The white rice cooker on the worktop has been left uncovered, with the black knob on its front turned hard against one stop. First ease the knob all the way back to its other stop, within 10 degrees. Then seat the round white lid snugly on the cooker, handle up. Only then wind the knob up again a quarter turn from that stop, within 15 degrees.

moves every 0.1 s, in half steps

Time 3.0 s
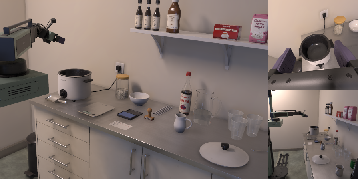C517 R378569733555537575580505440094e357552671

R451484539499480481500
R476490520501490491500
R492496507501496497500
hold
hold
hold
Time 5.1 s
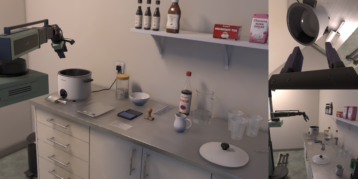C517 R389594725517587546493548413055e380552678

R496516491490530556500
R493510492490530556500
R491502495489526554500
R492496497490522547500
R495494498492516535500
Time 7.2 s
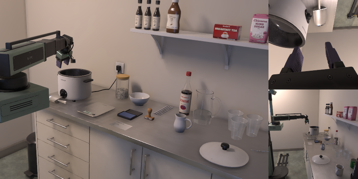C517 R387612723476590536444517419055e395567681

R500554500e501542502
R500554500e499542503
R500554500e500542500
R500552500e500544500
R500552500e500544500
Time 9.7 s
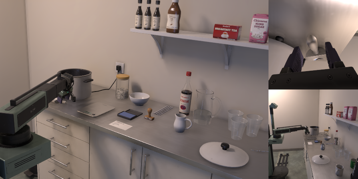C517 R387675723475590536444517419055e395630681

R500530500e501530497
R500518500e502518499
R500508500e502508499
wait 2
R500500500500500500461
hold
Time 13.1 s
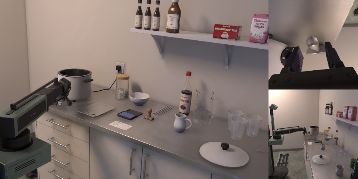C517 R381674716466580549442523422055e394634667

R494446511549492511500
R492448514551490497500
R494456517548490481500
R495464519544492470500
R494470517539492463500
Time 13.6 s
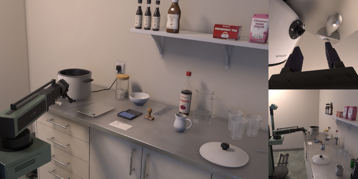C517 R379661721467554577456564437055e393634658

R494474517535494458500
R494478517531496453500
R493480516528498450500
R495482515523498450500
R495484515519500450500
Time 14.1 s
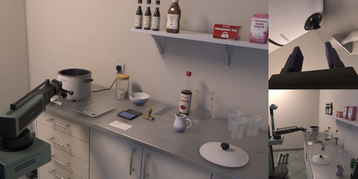C517 R378656725486543589495589456055e384634657

R495486515516502448500
R495486515513502445500
R497488514509502445500
R497490514505502447500
R497490514502504445500
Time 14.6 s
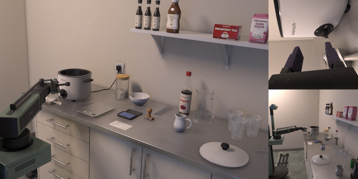C517 R377653729508537593541584463055e374634658

R496492512498506445500
R496494512496506446500
R496492512492504447500
R496494512490504446500
R498494511486506448500
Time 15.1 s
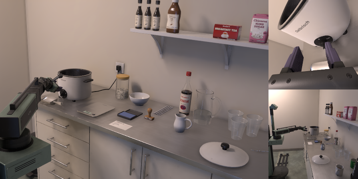C517 R376651732530534589575550456055e364634663

R496496512484506448500
R496496512480506450500
R496498512479506452500
R497498510480506460500
R498500505485504474500
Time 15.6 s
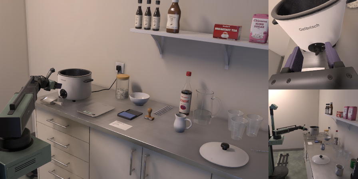C517 R375650735549532581584506447055e355634671

R499500503490504485500
hold
hold
R500500500
hold
R500504500
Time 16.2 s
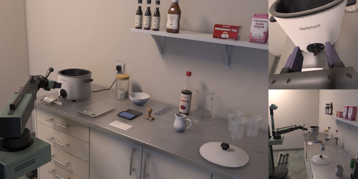C517 R375650736552532579584500445055e354634672

R500516500e502516499
R500530500e500532500
R500538500e500540500
R500534500e500536500
R500520500e500520500
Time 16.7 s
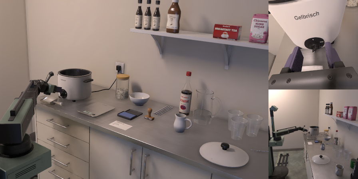C517 R375658735552532579584500445055e354642672

hold
hold
hold
hold
R506506504501500508492
R513514510503498518500
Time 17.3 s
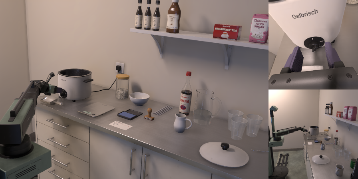C517 R375659736551533579584503445055e354642672

R517522515503498531500
R519526516503496542500
R517528517504494548500
R511528517503492551500
R506526515500488549500
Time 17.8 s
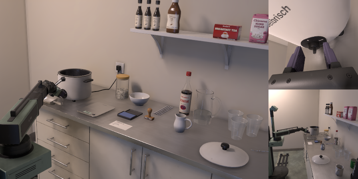C517 R380666741528548583577540451047e366642675

R503524512497486548500
R497520510494482545500
R495518509493478543500
R494514507491476542500
R493510505489474539500
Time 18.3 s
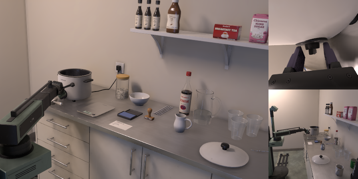C517 R379671743490557582562568460047e381643678

R494504502492478529500
R497500499495484519500
R497500499497490510500
hold
hold
R500500500499500498481
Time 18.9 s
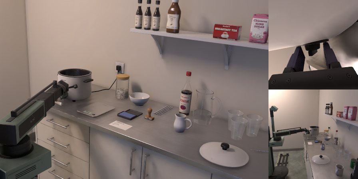C517 R378671744475557578557574464047e388643681

hold
hold
hold
hold
hold
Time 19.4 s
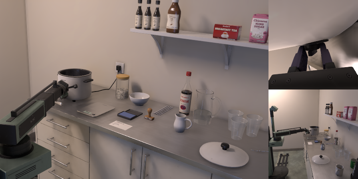C517 R378671744475558578557574464033e388643681

hold
R500500500500504496500
R500500500502508489500
R500502500502514478500
R500502500502518467500
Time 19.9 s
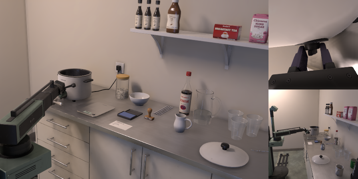C517 R378671744490559580563566459033e383643680

R500502500502516461500
R502502499498512458500
R502504499493510455500
R502502499491508454500
R504504499486504454500
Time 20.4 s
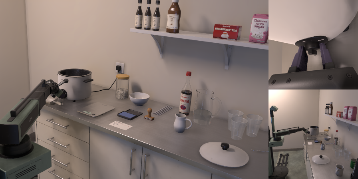C517 R379672744525559576579533448032e369643681

R503502497482500455500
R503504497477500457500
R503502497474500461505
R503502497472500462500
R503502497470500462500
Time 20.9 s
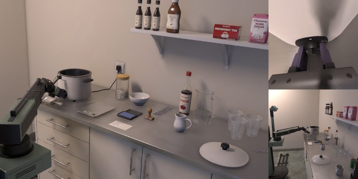C517 R380672743550560563583488446032e360642687

R503502497471500464500
R503500497471500470500
R501500497477502479500
R502500499484502487500
hold
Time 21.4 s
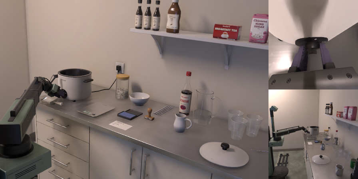C517 R380672743563560550577460451032e353642694

R502502499497500499500
hold
hold
R500500500
hold
hold
hold
R500500500500500500513
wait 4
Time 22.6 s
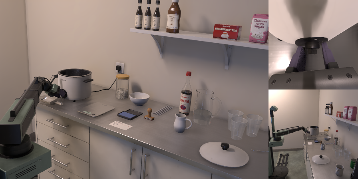C517 R380672743563560550577459451040e353642694

hold
R500500500504500505500
R501502502513498512500
R501502502525498525500
R498502501536498542500
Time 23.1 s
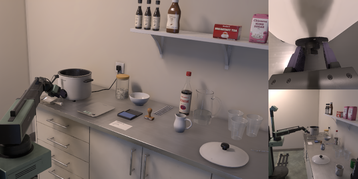C517 R380672743557560556581472448045e356642691

R496502501542498552500
R494500502539500560500
R495498504533498567500
R494496502527494569500
R496496500519490570500
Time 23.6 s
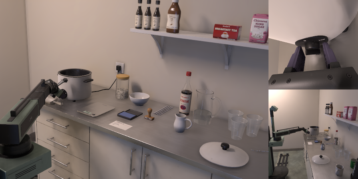C517 R379672744525561576580531449045e370642681

R497498499510482569500
R497494499503476561500
R499494498499476546500
R499496498496482529500
R498498501497490514500
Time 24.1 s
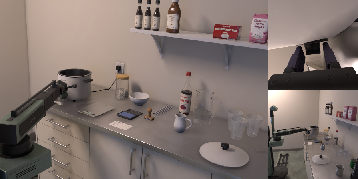C517 R378671743477558578558573463045e387642680

R500498500500496504500
R500500500
hold
hold
R500500500500500500482
hold
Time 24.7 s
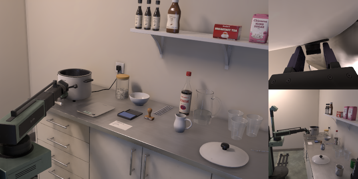C517 R378671743475558578557574463045e388642681

hold
hold
hold
hold
hold
R501500502502504495500
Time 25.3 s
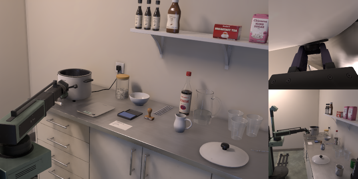C517 R378671743475558577557573463032e388642681

R501500502503508490500
R501502502503512481500
R501502502504516471500
R501504502502518461500
R501504502498514456500
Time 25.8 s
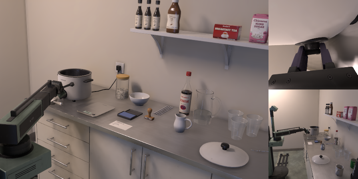C517 R379671744500559581567560456032e378642680

R501504502495510455500
R501504502491506454500
R503504501486504454500
R503504501482502455500
R503504501479500457500
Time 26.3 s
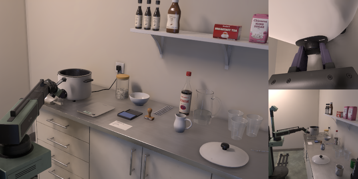C517 R379671743532560574582521447032e366642683

R504504500477500457500
R504504499474498461500
R504502499470500462500
R504502499467502466500
R504502499469502469500
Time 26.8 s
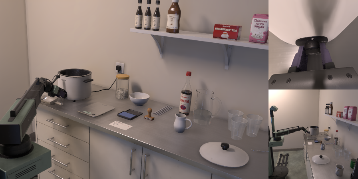C517 R380672743553560560582481447032e356642690

R504500499476502477500
R502500499483502485500
R502502499491500493500
hold
hold
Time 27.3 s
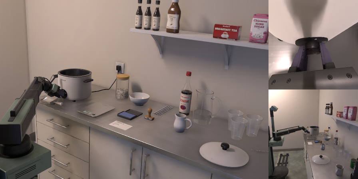C517 R380671743563560550577460450032e353642694

R503502501498500501513
hold
hold
hold
R499500498503498503500
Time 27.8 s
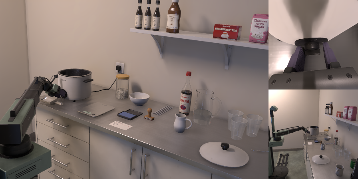C517 R381672743563560550577460451045e353642694

R498500501513498512500
R498502501525498525500
R497502503537498539500
R497500503542498552500
R494500502539498562500
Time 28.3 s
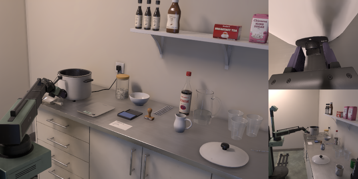C517 R380672744541561568584504446045e361642687

R496500501534498566500
R496498501527496569500
R496498500519490570500
R496498500510482569500
R497494499503476561500
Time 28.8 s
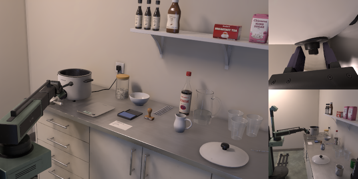C517 R378672744500560580568559456045e378642680

R499494498499476546500
R499496498496482529500
R498498501499490513500
R500500500500496504500
R500500500
